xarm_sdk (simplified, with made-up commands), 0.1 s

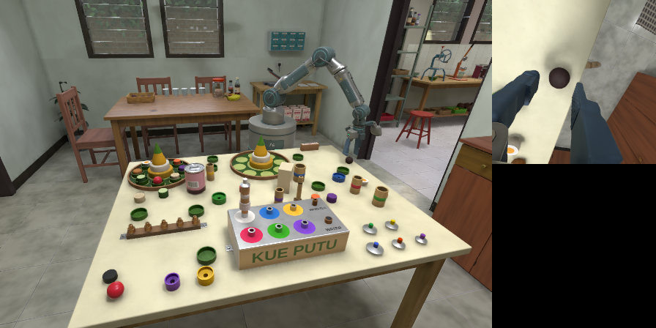R 369 475 69, -2 7 -100, -28 96 7, 57. Base. Camera 1794 -158 694, -89 -1 -45, -2 100 1
arm.set_servo_cartesian([369.0, 475.1, 69.0, 175.9, 0.3, -163.6])
arm.set_gripper_position(541)
base.move(0.0, 0.0, 0.0)

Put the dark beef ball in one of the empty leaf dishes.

arm.set_servo_cartesian([369.1, 474.0, 63.6, 176.4, 0.1, -163.6])
base.move(0.1, -0.2, 0.0)
